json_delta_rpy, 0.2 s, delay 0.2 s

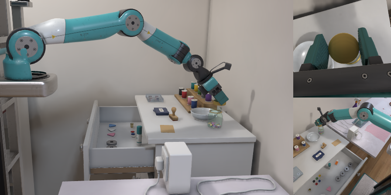R 944 64 943, 66 -5 -75, -8 -100 0, 50. Camera 506 -1083 1229, 11 97 -24, 99 -11 2

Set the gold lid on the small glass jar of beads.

{"arm": {"position": {"x": -5.1, "y": -0.6, "z": -0.1}, "rotation": {"roll": 0.1, "pitch": -0.2, "yaw": 0.5}, "grip": 0.42}}
